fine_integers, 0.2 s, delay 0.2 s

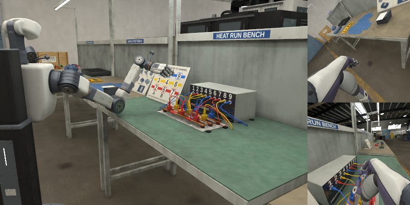R 369 -776 1058, 16 -73 -66, -82 -47 32, 6, tips 18 32 106, 18 62 108, 6 43 75, -10 40 66, -21 39 60. L 582 128 1003, 0 0 -100, -100 0 0, 96, tips 15 12 123, 21 -106 124, 4 -106 125, -13 -107 122, -28 -104 102. Base. Camera -1149 -610 1252, 97 -3 -23, -3 -100 0
36907,-77571,105803,21544,-10549,6733,613,1765,3168,10642,1794,6227,10804,642,4335,7461,-1005,4038,6627,-2140,3935,5979,58190,12788,100309,22219,-22206,-5,9600,1511,1199,12309,2107,-10566,12423,400,-10620,12530,-1251,-10689,12154,-2812,-10438,10221,0,0,0

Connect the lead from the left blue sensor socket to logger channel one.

36619,-77062,106303,21520,-10577,6702,607,1761,3165,10642,1789,6210,10804,649,4419,7497,-1035,4043,6618,-2114,3935,5996,58198,12783,100299,22220,-22204,1,9600,1511,1199,12309,2107,-10566,12423,401,-10620,12530,-1251,-10689,12154,-2812,-10438,10221,2,-4,-1
